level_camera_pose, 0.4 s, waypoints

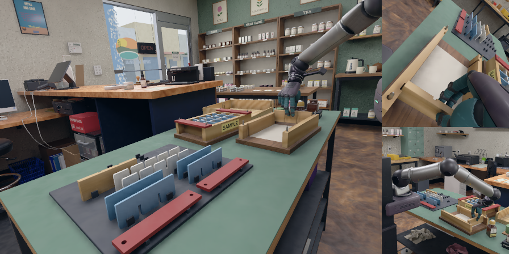R 429 212 908, 0 100 -3, -72 -2 -69, 8, tips 15 35 124, 24 58 126, 6 58 125, -9 41 58, -20 38 55. Base. Camera 291, -2 26 97, 100 8 0
R607553477500600497428498431008t500500500i500500500m500500500r500500500l500500500 B500500500

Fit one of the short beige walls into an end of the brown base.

R607557477500600497428498431000t500503499i500498499m500499499l501500500
